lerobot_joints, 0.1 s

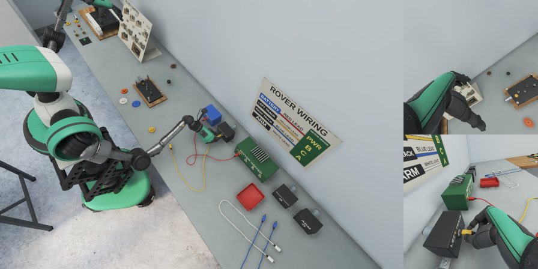R joints 39 20 -17 73 -24 -77 126, 668 -403 848, 69 -12 -72, -17 -98 0, 2, tips 15 35 125, 16 59 126, 7 44 66, -10 42 58, -21 40 53. L joints 96 67 -41 99 78 -105 25, 476 359 1234, 0 0 -100, -100 0 0, 96, tips 15 12 123, 21 -106 124, 4 -106 125, -13 -107 122, -28 -104 102. Torso joints 247. Base. Camera 195 -823 1911, 32 39 -86, 80 -60 3
{"right_j1.pos": 39.2, "right_j2.pos": 20.2, "right_j3.pos": -16.6, "right_j4.pos": 72.9, "right_j5.pos": -24.2, "right_j6.pos": -76.9, "right_j7.pos": 126.0, "right_grip.pos": 2, "right_thumb_x.pos": 14.7, "right_thumb_y.pos": 34.9, "right_thumb_z.pos": 124.8, "right_index_x.pos": 15.9, "right_index_y.pos": 58.5, "right_index_z.pos": 126.1, "right_middle_x.pos": 6.7, "right_middle_y.pos": 44.4, "right_middle_z.pos": 66.1, "right_ring_x.pos": -9.9, "right_ring_y.pos": 41.8, "right_ring_z.pos": 58.4, "right_little_x.pos": -21.2, "right_little_y.pos": 40.3, "right_little_z.pos": 53.3, "left_j1.pos": 95.6, "left_j2.pos": 66.7, "left_j3.pos": -40.7, "left_j4.pos": 99.4, "left_j5.pos": 77.8, "left_j6.pos": -105.0, "left_j7.pos": 24.9, "left_grip.pos": 100, "left_thumb_x.pos": 15.1, "left_thumb_y.pos": 12.0, "left_thumb_z.pos": 123.1, "left_index_x.pos": 21.1, "left_index_y.pos": -105.7, "left_index_z.pos": 124.2, "left_middle_x.pos": 4.0, "left_middle_y.pos": -106.2, "left_middle_z.pos": 125.3, "left_ring_x.pos": -12.5, "left_ring_y.pos": -106.9, "left_ring_z.pos": 121.5, "left_little_x.pos": -28.1, "left_little_y.pos": -104.4, "left_little_z.pos": 102.2, "t1.pos": 247.2, "forward.pos": 0.0, "left.pos": 0.0, "turn_left.pos": 0.0}

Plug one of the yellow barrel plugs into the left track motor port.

{"right_j1.pos": 39.9, "right_j2.pos": 19.8, "right_j3.pos": -16.8, "right_j4.pos": 71.6, "right_j5.pos": -24.5, "right_j6.pos": -76.4, "right_j7.pos": 126.2, "right_grip.pos": 0, "right_thumb_x.pos": 16.2, "right_thumb_y.pos": 43.4, "right_thumb_z.pos": 122.3, "right_index_x.pos": 17.0, "right_index_y.pos": 50.8, "right_index_z.pos": 123.8, "right_middle_x.pos": 6.7, "right_middle_y.pos": 44.4, "right_middle_z.pos": 66.2, "right_ring_x.pos": -10.0, "right_ring_y.pos": 41.8, "right_ring_z.pos": 58.2, "right_little_x.pos": -20.7, "right_little_y.pos": 40.3, "right_little_z.pos": 53.6, "left_j1.pos": 95.6, "left_j2.pos": 66.6, "left_j3.pos": -40.8, "left_j4.pos": 99.3, "left_j5.pos": 77.7, "left_j6.pos": -105.0, "left_j7.pos": 24.9, "left_grip.pos": 100, "left_thumb_x.pos": 15.1, "left_thumb_y.pos": 12.0, "left_thumb_z.pos": 123.1, "left_index_x.pos": 21.1, "left_index_y.pos": -105.7, "left_index_z.pos": 124.2, "left_middle_x.pos": 4.0, "left_middle_y.pos": -106.2, "left_middle_z.pos": 125.3, "left_ring_x.pos": -12.5, "left_ring_y.pos": -106.9, "left_ring_z.pos": 121.5, "left_little_x.pos": -28.1, "left_little_y.pos": -104.4, "left_little_z.pos": 102.2, "t1.pos": 247.2, "forward.pos": 0.1, "left.pos": 0.0, "turn_left.pos": 0.0}
